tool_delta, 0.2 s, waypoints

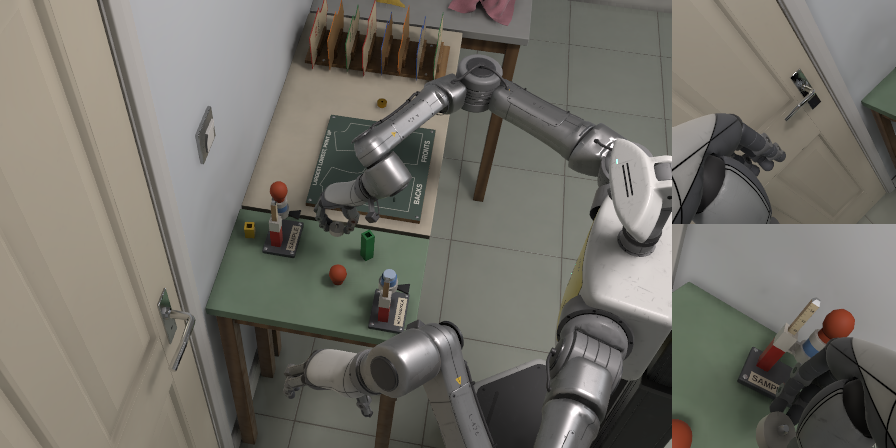R 12 1478 1141, -1 100 -1, -93 0 36, 29, tips 15 27 134, 26 71 135, 6 72 135, -11 44 64. L 4 1192 582, 0 100 0, 92 0 -38, 104, tips 9 10 133, 25 -112 135, 6 -113 135, -11 -113 131. Base. Camera 1566, 1 79 61, 100 -1 0

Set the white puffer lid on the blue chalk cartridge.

R528469470501499503485t501518495i499492498m500492497r500501497 L500500500500500500500 B500500500
